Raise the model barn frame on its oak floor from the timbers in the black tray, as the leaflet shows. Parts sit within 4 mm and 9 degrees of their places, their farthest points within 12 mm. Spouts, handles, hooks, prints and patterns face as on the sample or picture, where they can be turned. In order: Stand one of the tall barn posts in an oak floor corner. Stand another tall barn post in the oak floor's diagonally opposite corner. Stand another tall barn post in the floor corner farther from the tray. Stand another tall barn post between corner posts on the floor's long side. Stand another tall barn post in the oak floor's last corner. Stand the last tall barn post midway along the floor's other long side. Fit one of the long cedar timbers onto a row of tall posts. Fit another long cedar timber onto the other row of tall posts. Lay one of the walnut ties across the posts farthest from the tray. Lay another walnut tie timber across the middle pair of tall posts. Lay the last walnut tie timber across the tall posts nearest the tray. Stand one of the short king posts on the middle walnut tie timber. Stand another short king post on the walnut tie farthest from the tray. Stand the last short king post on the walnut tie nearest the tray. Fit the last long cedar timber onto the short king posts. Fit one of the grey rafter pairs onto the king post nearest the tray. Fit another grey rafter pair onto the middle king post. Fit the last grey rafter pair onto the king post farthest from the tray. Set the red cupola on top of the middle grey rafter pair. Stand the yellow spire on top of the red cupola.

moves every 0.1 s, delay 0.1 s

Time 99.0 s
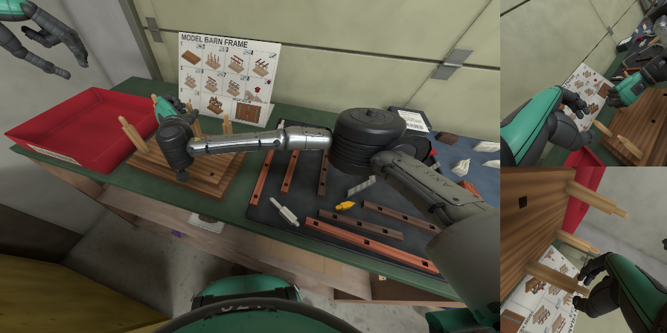C552 R455569353531524592405497532026t515526625i524568625m506567625r490540566l479539559e547548298 L409536337528594519423534446026t515474625i524432625m506432626r490460566l479461560e375538245

R506472497498499500500
R517475494493498500500e521485504
R533481490487496500500e538486503
R547487485482494500500e553489499
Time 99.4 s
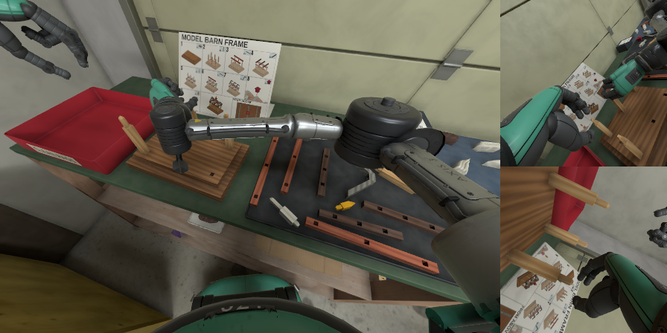C552 R458559352529528591405498531026t515526625i524568625m506567625r490540566l479539559e551544300 L409536337528594519423534446026t515474625i524432625m506432626r490460566l479461560e375538245

R556492482478493500500e562491493
R559494481476493499500e563491487
R558495481476493499500e560491482
R558497480476493500500e559492476
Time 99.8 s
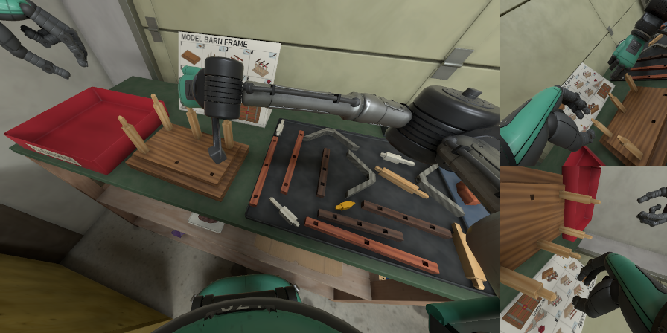C552 R478556344521552583402505521026t515526625i524568625m506567625r490540566l479539559e574539297 L409535337528594519423534446026t515474625i524432625m506432626r490460566l479461560e375538245

R558498480476493500500
R559499481475493500500
R559501481476493500500
R558502481476494500500
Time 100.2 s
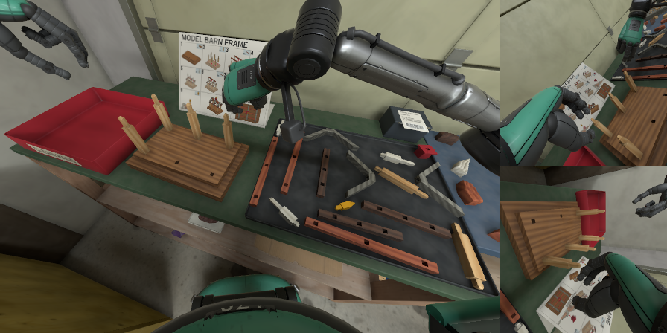C552 R501556335513576563401510508026t515526625i524568625m506567625r490540566l479539559e597537286 L409536337528594519423534446026t515474625i524432625m506432626r490460566l479461560e375538245

R557504480476494500500
R556506480477494500500
R556509479478495501500
R556512479479496501500
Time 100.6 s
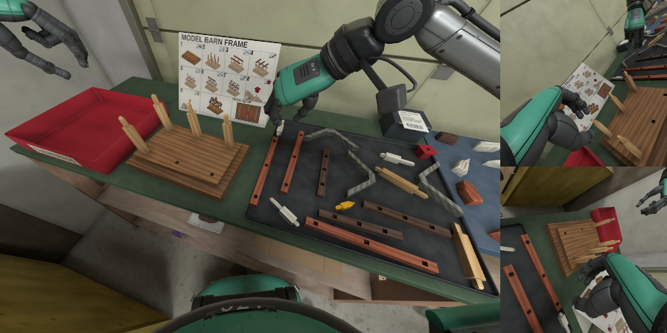C552 R524558326508592538401510496026t515526625i524568625m506567625r490540566l479539559e611536272 L409536337528594519423534446026t515474625i524432625m506432626r490460566l479461560e375538245

R556514478480498500500
R555515477482499500500
R554515475485501501500
R553516474486503501500
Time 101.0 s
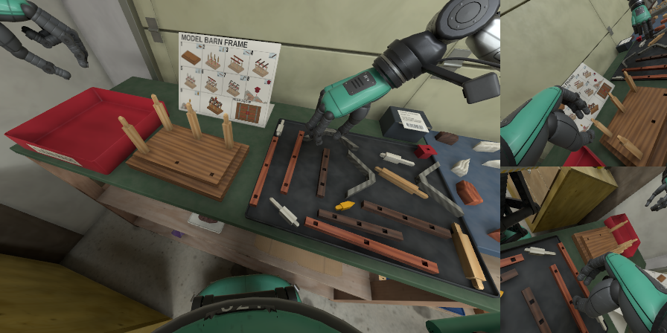C552 R546563316505599513401507489026t515526625i524568625m506567625r490540566l479539559e620535257 L409536337528594519423534446026t515474625i524432625m506432626r490460566l479461560e375538245

R553517473488505501500
R552517472490507501500
R552517471491508501500e506482451
R551517470492508501500
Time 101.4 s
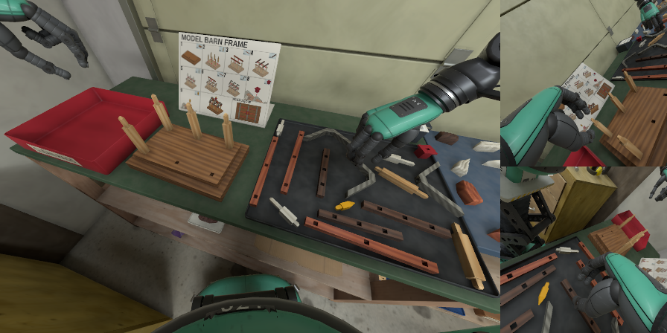C552 R567569304503600496400503495026t515526625i524568625m506567625r490540566l479539559e626529237 L409536337528594519423534446026t515474625i524432625m506432626r490460566l479461560e375538245

R550517470493509501500
R550517470494510501500
R550517470495510501500
R549518470495511501500
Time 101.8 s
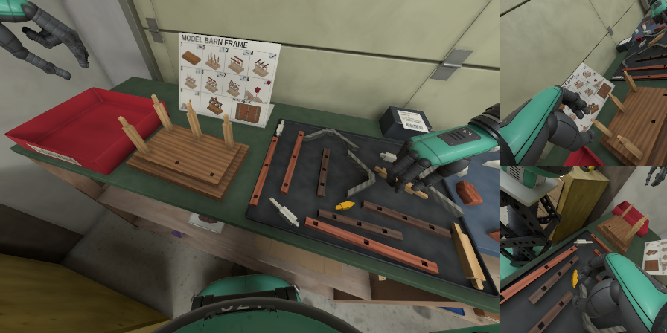C552 R587577291500599487400501507026t515526625i524568625m506567625r490540566l479539559e625522219 L409536337528594519423534446026t515474625i524432625m506432626r490460566l479461560e375538245

R549519469495511501500
R549520470495510500500
R548522471495510500500
R547524471495510501500
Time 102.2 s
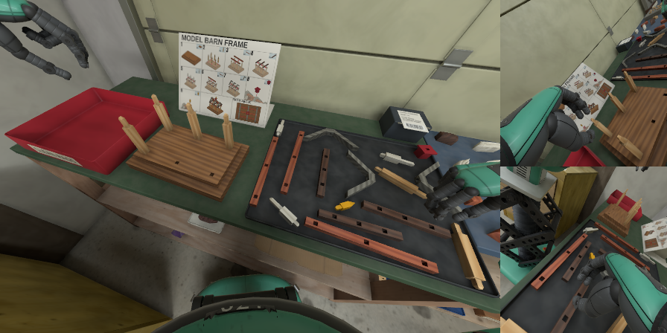C552 R607584279495598481403500523026t515526625i524568625m506567625r490540566l479539559e622517208 L409536337528594519423534446026t515474625i524432625m506432626r490460566l479461560e375538245

R542522474496509501500
R533519480497506500500
R521513488498504499500
R509506495
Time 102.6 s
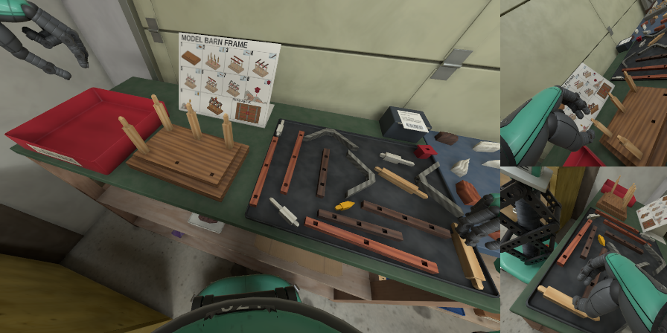C552 R624593268491597476406500535026t515526625i524568625m506567625r490540566l479539559e621516205 L409536337528594519423534446026t515474625i524432625m506432626r490460566l479461560e375538245

hold
R499499500
hold
R500502500t500496500i500503501m500503500
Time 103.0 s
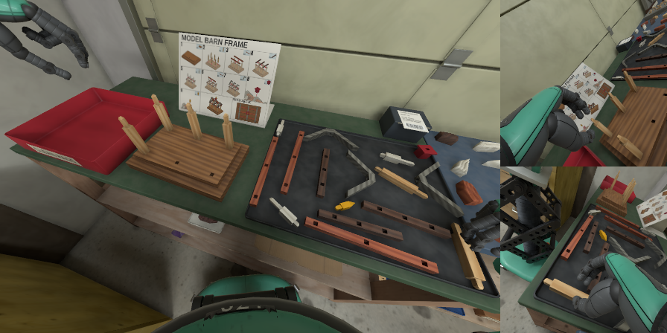C552 R627595266491597476407501536026t515526625i524568625m506567625r490540566l479539559e621516206 L409536337528594519423534446026t515474625i524432625m506432626r490460566l479461560e375538245

R499506500
R498511500500501500500i500502500m500503500
R498513501
R499514500
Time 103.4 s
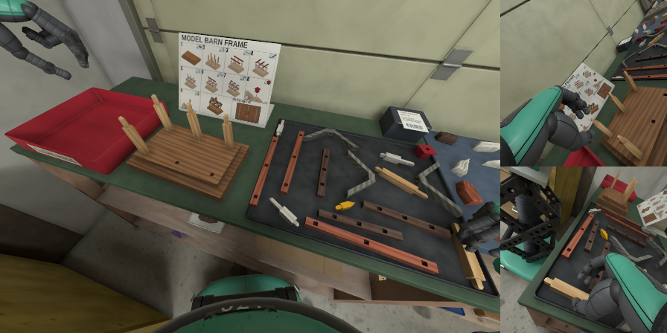C552 R626597266491597476407501536033t515523625i524570626m506570626r490540566l479539559e622517206 L409536337528594519423534446026t515474625i524432625m506432626r490460566l479461560e375538245

R500513500501500500500
R500510500
R500508500
R500505500
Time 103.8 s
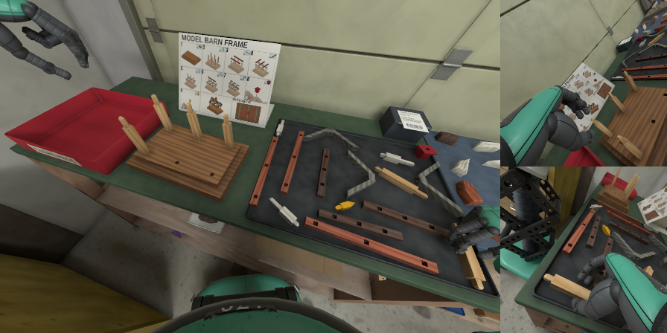C552 R626602266491597476407500537033t515522625i524570625m506571626r490540566l479539559e622518207 L409536337528594519423534446026t515474625i524432625m506432626r490460566l479461560e375538245

hold
hold
hold
Rt501512501i498495501m498493501
hold
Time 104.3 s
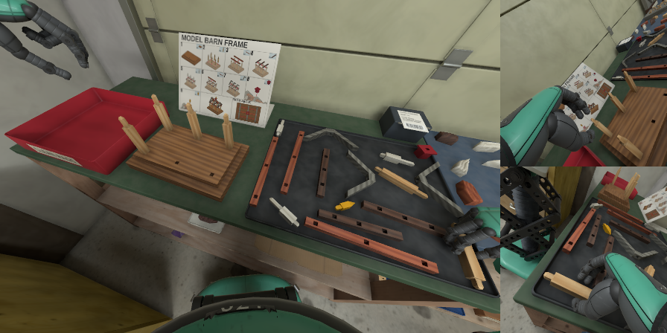C552 R626604267491597476407500537033t515522625i524570625m506571626r490540566l479539559e623518208 L409536337528594519423534446026t515474625i524432625m506432626r490460566l479461560e375538245

Rt501514500i498495501m498493500
Rt501509499i499493500m500494499
Rt501511497i499492499m500491497
Rt501514496i500491499m500490497
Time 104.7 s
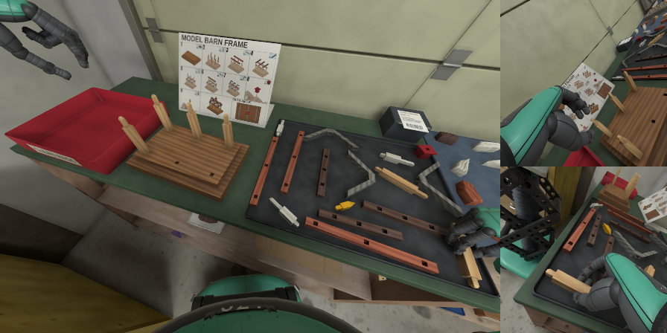C552 R626604267491597476407500537017t516533626i521566627m504565627r490540566l479539559e623518208 L409536337528594519423534446026t515474625i524432625m506432626r490460566l479461560e375538245

Rt500516495i500490498
Rt500520494
Rt499522493
Rt498524492i499491497
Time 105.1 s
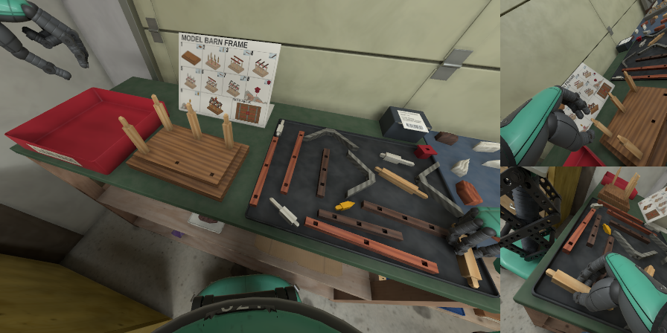C552 R626604267491597476407500537015t516533626i522564627m503563627r490540566l479539559e623518208 L409536337528594519423534446026t515474625i524432625m506432626r490460566l479461560e375538245

hold
hold
hold
hold
R499501500
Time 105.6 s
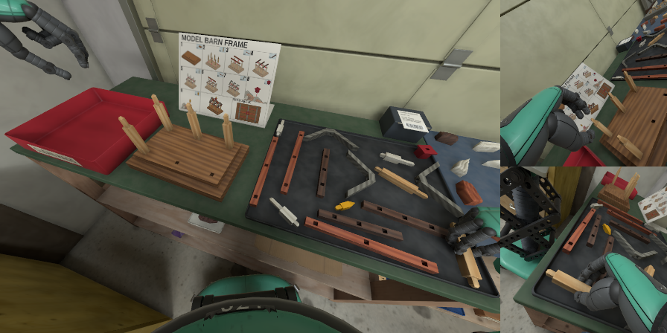C552 R626604267491597476407500537015t515535626i521565627m503564627r490540566l479539559e623518208 L409536337528594519423534446026t515474625i524432625m506432626r490460566l479461560e375538245

hold
hold
hold
R500494500
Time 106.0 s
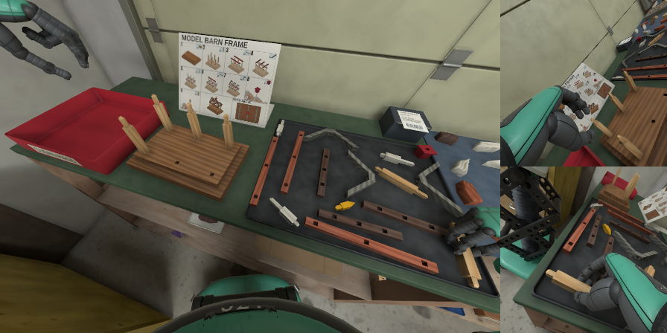C552 R626604267491597476407500537015t514535626i521565627m503564627r490540566l479539559e623518208 L409536337528594519423534446026t515474625i524432625m506432626r490460566l479461560e375538245

R500487500
R500478500
R497472501501499501500
R482473504504492502500
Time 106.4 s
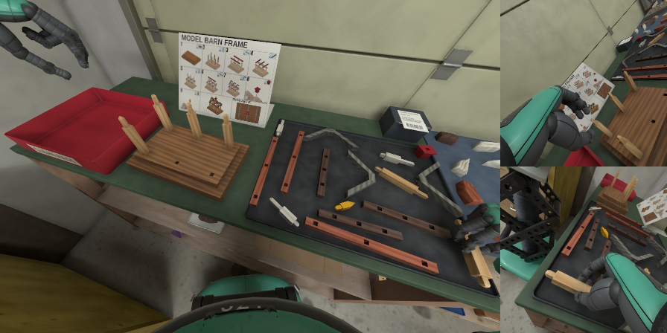C552 R626597267491597476407501537015t514535626i521565627m503565627r490540566l479539559e622517206 L409536337528594519423534446026t515474625i524432625m506432626r490460566l479461560e375538245

R465478509507483502500
R452483513509477502500
R447486515511475503500
R445488516512474504500e504510506
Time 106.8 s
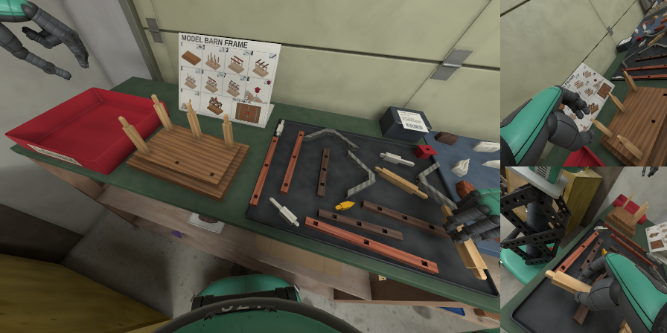C552 R611589271494599485401496513015t514535626i521565627m503565627r490540566l479539559e621516204 L409536337528594519423534446026t515474625i524432625m506432626r490460566l479461560e375538245

R445488516512474504500e506512512
R445488515512473504500e507512517
R445488515512473504500
R445489515511474504500
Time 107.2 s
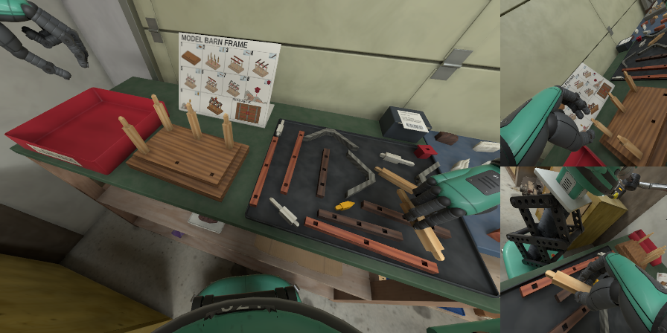C552 R588584278492600499404492474015t514535626i521565627m503565627r490540566l479539559e623520208 L409536337528594519423534446026t515474625i524432625m506432626r490460566l479461560e375538245

R445489516511474504500
R445490516512475505500
R446490516513477506500
R446490516513479507500
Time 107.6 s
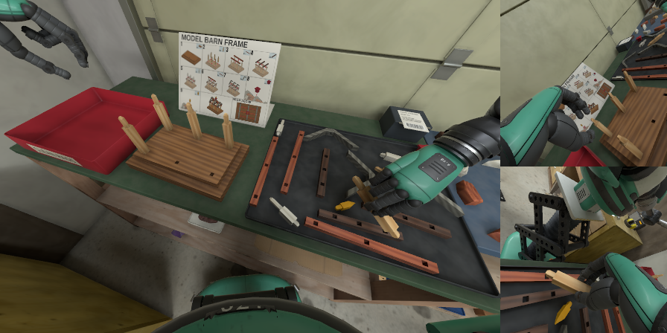C552 R565580285485598511420495440015t514535626i521565627m503565627r490540566l479539559e626525222 L409536337528594519423534446026t515474625i524432625m506432626r490460566l479461560e375538245

R446491516512481508500
R446492516512483510500
R447492516512485512500
R447493517512487514500
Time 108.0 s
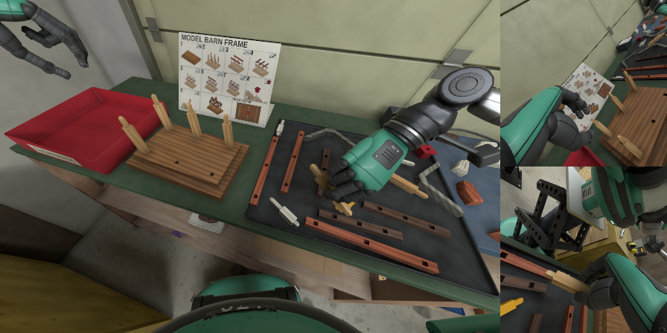C552 R543576292470593522439499421015t514535626i521565627m503565627r490540566l479539559e625531241 L409536337528594519423534446026t515474625i524432625m506432626r490460566l479461560e375538245

R447494517512489516500
R448495518511492518500e487510532
R448496518511494519500
R448497518511495520500
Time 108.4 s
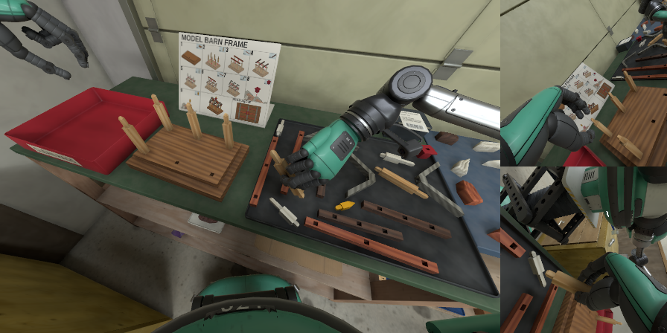C552 R520573300447579530452500412015t514535626i521565627m503565627r490540566l479539559e620537256 L409536337528594519423534446026t515474625i524432625m506432626r490460566l479461560e375539245

R447499518510495521500
R447501519510496522500e479522527
R447505520510496522500e476525526
R447509520510496522500e472531525
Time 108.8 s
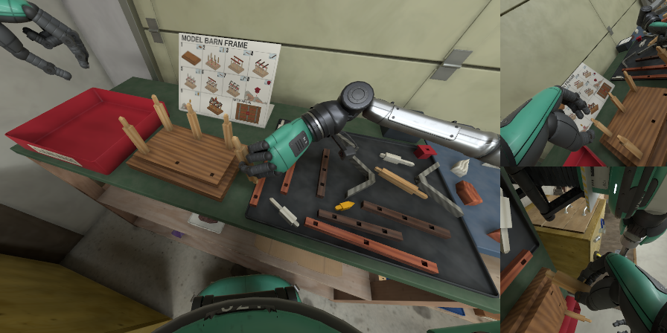C552 R497572308425556535458500409015t514535626i521565627m503565627r490540566l479539559e612544269 L409536337528594519423534446026t515474625i524432625m506432626r490460566l479461560e375538245

R449512518509497521500
R458513515507498517500
R470511512506498513500e474534505
R485508507
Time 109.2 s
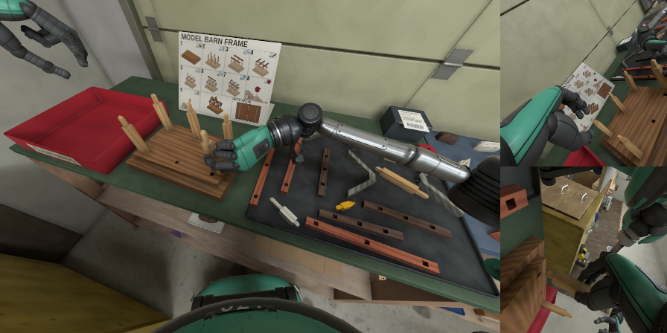C552 R477575314411530535463501407015t514535626i521565627m503565627r490540566l479539559e600557278 L409535337528594519423534446026t515474625i524432625m506432626r490460566l479461560e375538245

hold
R501501500500501501500
hold
hold
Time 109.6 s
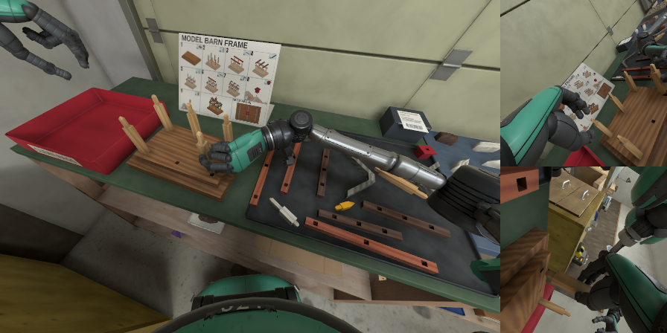C552 R475577316410525536463501407015t514535626i521565627m503565627r490540566l479539559e596563278 L409536337528594519423534446026t515474625i524432625m506432626r490460566l479461560e375539245

hold
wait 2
R500501500500499500500e498505500
R500503501500498500500e496508499
R500505501499497501500e494510498
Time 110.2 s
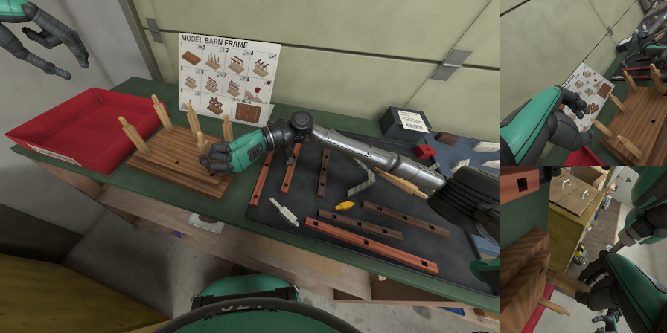C552 R475577316410525535464501407015t514535626i521565627m503565627r490540566l479539559e596563278 L409536337528594519423534446026t515474625i524432625m506432626r490460566l479461560e375538245

R501505501e496508498
R501506499
R500506499
R500505500
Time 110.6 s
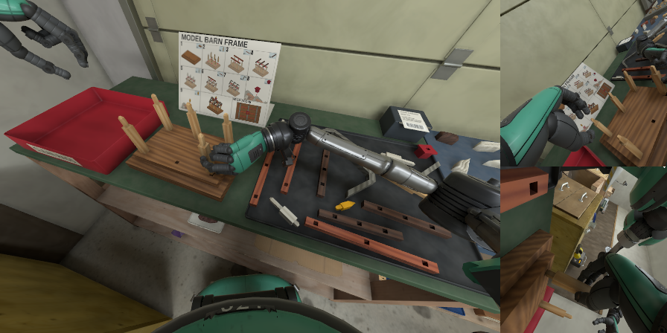C552 R475579316409525533466500406015t514535626i521565627m503565627r490540566l479539559e594567277 L409535337528594519423534446026t515474625i524432625m506432626r490460566l479461560e375538245

R500505500
R500505500
hold
hold
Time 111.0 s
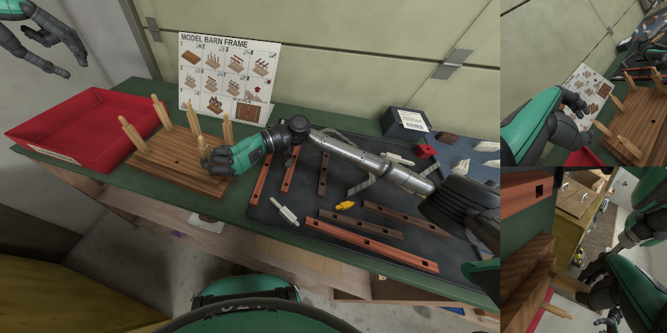C552 R475580316409524533466500406015t512535625i521565627m503565627r490540566l479539559e594567277 L409535337528594519423534446026t515474625i524432625m506432626r490460566l479461560e375538245

hold
R500501500t500502499i500495499m501495498
R500499500t501500500i500499500m500499500
R500499500t500499500i500501500m500501500
R500499500t500500499i500502500m499502500
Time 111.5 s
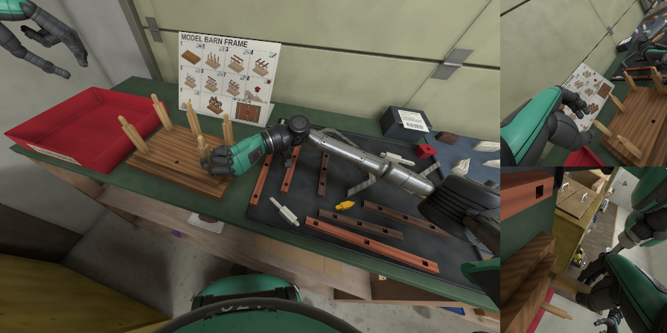C552 R475580315409525533466500406017t511533626i521565627m503565627r490540566l479539559e594567277 L409535337528594519423534446026t515474625i524432625m506432626r490460566l479461560e375538245

R500495500t500499500i499503500m499503500
R499491499t500498500i499503500m499503500
R498486499t501491499i500506499m501507499
R497483499500501499500t502492499i502504499m503505499
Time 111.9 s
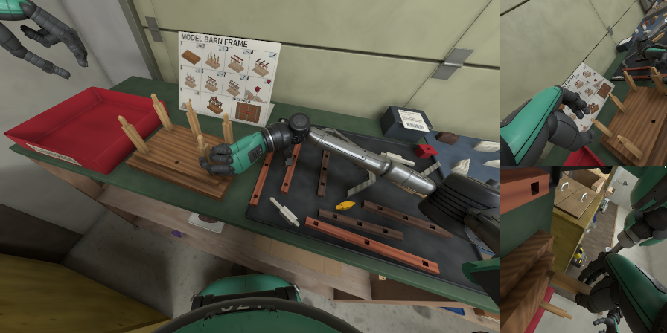C552 R475578315409525533466500406021t512532625i521568627m502568627r490540566l479539559e594567277 L409535337528594519423534446026t515474625i524432625m506432626r490460566l479461560e375538245

R496480499500502499500t503494499i503500499m503501498
R497481498t502498500i502498499m503497499
R497480498500501500500t501500500m502496499e502489505
R497482499500501500500t501501500
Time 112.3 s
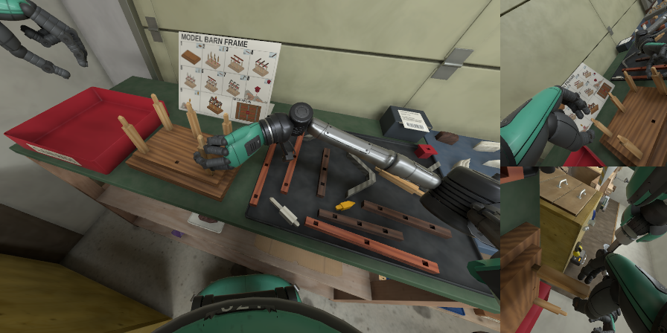C552 R474571315410526535464500407031t514524624i523570626m505571626r490540566l479539559e594564278 L409535337528594519423534446026t515474625i524432625m506432626r490460566l479461560e375538245

R498484499500501500500i500499500
R498489499500501499500
hold
R500498500
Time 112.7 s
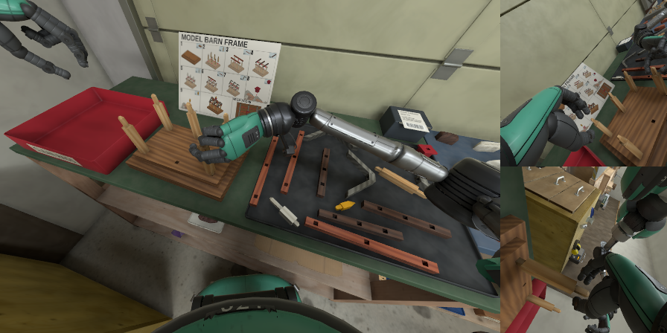C552 R473565315410526536463500407029t515525624i523569625m506569625r490540566l479539559e595561280 L409535337528594519423534446026t515474625i524432625m506432626r490460566l479461560e375538245

hold
hold
Rt501508500i498494500m497493500
Rt501512500m497494501
Rt501512500m498494501
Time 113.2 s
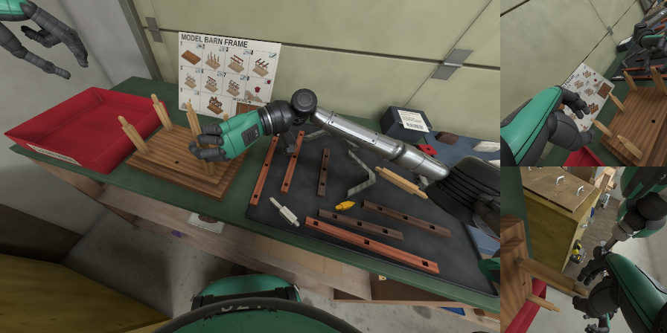C552 R472565315411527536463500407022t515529625i522566626m505565626r490540566l479539559e595560281 L409535337528594519423534446026t515474625i524432625m506432626r490460566l479461560e375538245

Rt500508500i500494500m500493500
Ri500494500
Rt500506499i500494500m500496499
Rt500509498i499494500m500495498
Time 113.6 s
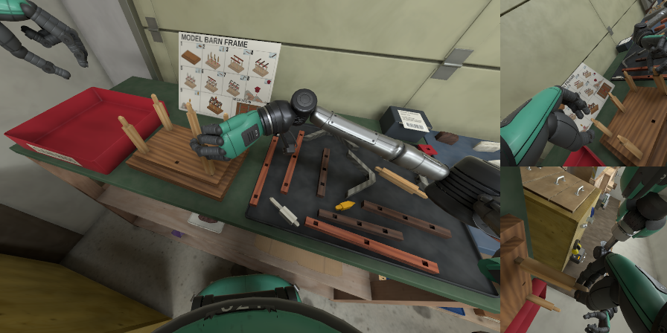C552 R473565315411527536463500407008t516537625i521559626m504559627r490540566l479539559e595560281 L409535337528594519423534446026t515474625i524432625m506432626r490460566l479461560e375538245

Rt500512496m500495498
Rt500512496i499494499
Rt499511496i500490497
Rt499511496
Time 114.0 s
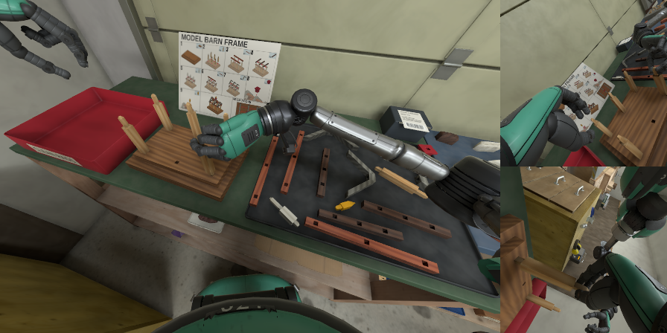C552 R473565315411527536463500407006t515538625i521559627m504559626r490540566l479539559e595560280 L409535337528594519423534446026t515474625i524432625m506432626r490460566l479461560e375538245

hold
hold
R501500501500498501500
R502500502499496502500
R503502503498494502500
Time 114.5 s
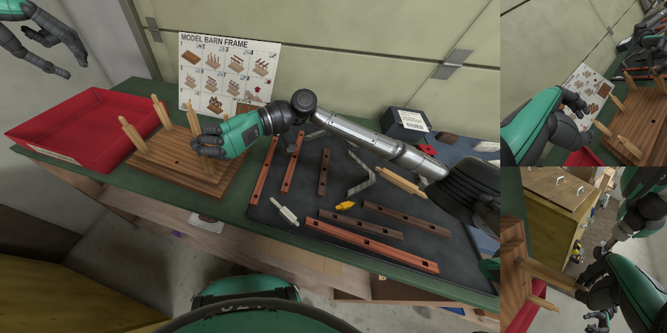C552 R473565315410526535464500407006t515538625i522558627m504559626r490540566l479539559e594561281 L409535337528594519423534446026t515474625i524432625m506432626r490460566l479461560e375538245

R503503503498494502500
R502504502
R501506501499499501500
R500507500
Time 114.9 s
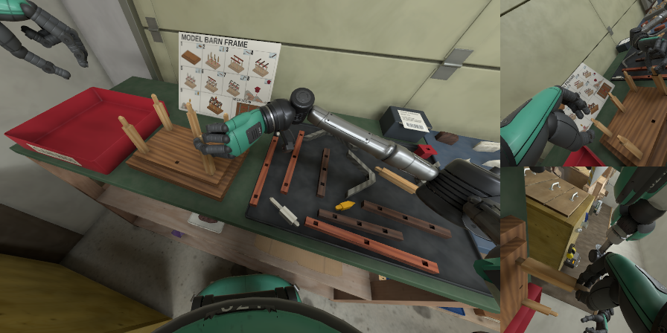C552 R474565316407524528470497405005t513538625i522558627m504559626r490540566l479539559e592563281 L409535337528594519423534446026t515474625i524432625m506432626r490460566l479461560e375538245

R500508500
R500510501t502503499
R500511501t503504499
R500512501t505507498
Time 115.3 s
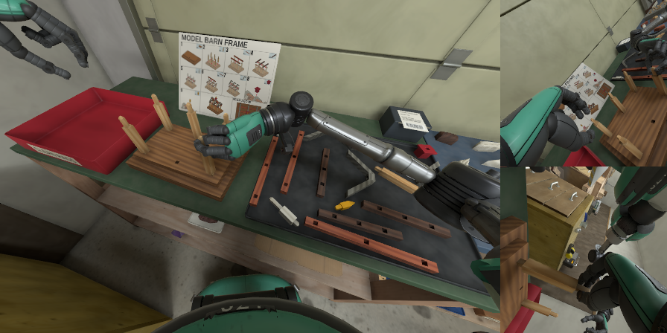C552 R473567316407523528470496405006t511537624i521557627m504559626r490540566l479539559e592564281 L409535337528594519423534446026t515474625i524432625m506432626r490460566l479461560e375538245

R500513501t506512498i500494498m500498499
R500514502t507515497i500493498m500497499
R500514502t507519495
R500515501e498507496
